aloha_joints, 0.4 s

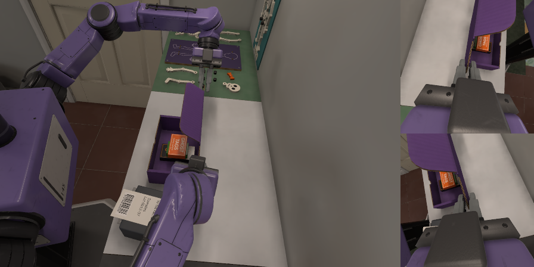R joints 130 65 72 119 -39 -62 2, 483 -96 172, 29 64 -71, 91 -42 0, 14. L joints 128 36 53 64 21 -109 -52, 571 190 180, -20 -68 -70, -96 29 0, 13. Torso joints 554. Base. Camera 380 -375 669, 21 60 -77, 97 -24 8
[2.227, 0.629, 0.920, 1.124, 0.368, -1.904, -0.905, 0.14, 2.263, 1.132, 1.258, 2.080, -0.689, -1.081, 0.030, 0.15, 0.554, 0.000, 0.000, 0.000]

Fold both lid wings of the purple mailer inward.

[2.445, 0.798, 0.784, 1.508, 0.079, -1.363, -0.792, 0.14, 2.428, 1.121, 1.145, 2.218, -0.977, -1.004, 0.508, 0.15, 0.555, 0.000, 0.000, 0.000]
